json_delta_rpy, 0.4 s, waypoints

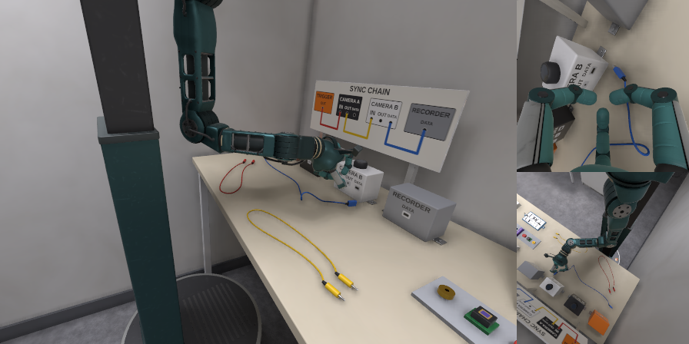R 422 -229 90, 68 -8 -73, -73 9 -68, 21, tips 0 -18 136, 16 9 136, -16 9 136. Base. Camera -155 -647 377, 51 77 -38, 85 -53 4

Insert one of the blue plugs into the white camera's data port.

{"arm": {"position": {"x": -2.3, "y": -12.3, "z": -36.4}, "rotation": {"roll": 0.0, "pitch": 0.3, "yaw": -5.4}, "thumb": {"thumb_x": 0.0, "thumb_y": -0.7, "thumb_z": 0.4}, "index": {"index_x": 0.4, "index_y": 0.0, "index_z": 0.0}, "middle": {"middle_x": 0.6, "middle_y": -0.2, "middle_z": -0.1}}}
